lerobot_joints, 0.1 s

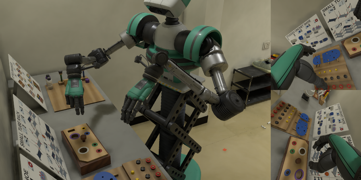R joints 57 26 -44 89 64 -77 -16, 548 -43 240, 2 0 -100, 51 86 0, 40, tips 15 19 124, 24 74 125, 6 75 125, -10 40 66, -22 39 60. L joints 37 49 -18 128 45 -100 39, 456 229 314, 0 0 -100, -100 0 0, 96, tips 15 12 123, 21 -106 124, 4 -106 125, -13 -107 122, -28 -104 102. Torso joints 308. Base. Camera 995 864 844, -57 -68 -46, -76 65 -1
{"right_j1.pos": 57.1, "right_j2.pos": 25.9, "right_j3.pos": -44.3, "right_j4.pos": 89.1, "right_j5.pos": 63.7, "right_j6.pos": -76.5, "right_j7.pos": -16.4, "right_grip.pos": 42, "right_thumb_x.pos": 14.9, "right_thumb_y.pos": 19.2, "right_thumb_z.pos": 124.5, "right_index_x.pos": 23.9, "right_index_y.pos": 74.2, "right_index_z.pos": 125.3, "right_middle_x.pos": 6.0, "right_middle_y.pos": 74.9, "right_middle_z.pos": 124.8, "right_ring_x.pos": -9.7, "right_ring_y.pos": 40.4, "right_ring_z.pos": 65.8, "right_little_x.pos": -21.7, "right_little_y.pos": 39.2, "right_little_z.pos": 59.6, "left_j1.pos": 37.2, "left_j2.pos": 48.9, "left_j3.pos": -18.0, "left_j4.pos": 128.0, "left_j5.pos": 45.1, "left_j6.pos": -100.1, "left_j7.pos": 39.4, "left_grip.pos": 100, "left_thumb_x.pos": 15.1, "left_thumb_y.pos": 12.0, "left_thumb_z.pos": 123.1, "left_index_x.pos": 21.1, "left_index_y.pos": -105.7, "left_index_z.pos": 124.2, "left_middle_x.pos": 4.0, "left_middle_y.pos": -106.2, "left_middle_z.pos": 125.3, "left_ring_x.pos": -12.5, "left_ring_y.pos": -106.9, "left_ring_z.pos": 121.5, "left_little_x.pos": -28.1, "left_little_y.pos": -104.4, "left_little_z.pos": 102.2, "t1.pos": 308.2, "forward.pos": 0.0, "left.pos": 0.0, "turn_left.pos": 0.0}

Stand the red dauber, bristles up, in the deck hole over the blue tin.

{"right_j1.pos": 60.8, "right_j2.pos": 25.6, "right_j3.pos": -42.9, "right_j4.pos": 89.3, "right_j5.pos": 65.6, "right_j6.pos": -80.8, "right_j7.pos": -15.0, "right_grip.pos": 42, "right_thumb_x.pos": 15.1, "right_thumb_y.pos": 18.7, "right_thumb_z.pos": 124.3, "right_index_x.pos": 23.8, "right_index_y.pos": 74.4, "right_index_z.pos": 125.3, "right_middle_x.pos": 6.0, "right_middle_y.pos": 74.8, "right_middle_z.pos": 124.8, "right_ring_x.pos": -9.7, "right_ring_y.pos": 40.4, "right_ring_z.pos": 65.6, "right_little_x.pos": -21.5, "right_little_y.pos": 39.2, "right_little_z.pos": 59.7, "left_j1.pos": 37.2, "left_j2.pos": 48.9, "left_j3.pos": -18.1, "left_j4.pos": 128.0, "left_j5.pos": 45.0, "left_j6.pos": -100.1, "left_j7.pos": 39.4, "left_grip.pos": 100, "left_thumb_x.pos": 15.1, "left_thumb_y.pos": 12.0, "left_thumb_z.pos": 123.1, "left_index_x.pos": 21.1, "left_index_y.pos": -105.7, "left_index_z.pos": 124.2, "left_middle_x.pos": 4.0, "left_middle_y.pos": -106.2, "left_middle_z.pos": 125.3, "left_ring_x.pos": -12.5, "left_ring_y.pos": -106.9, "left_ring_z.pos": 121.5, "left_little_x.pos": -28.1, "left_little_y.pos": -104.4, "left_little_z.pos": 102.2, "t1.pos": 308.1, "forward.pos": 0.0, "left.pos": 0.0, "turn_left.pos": 0.0}
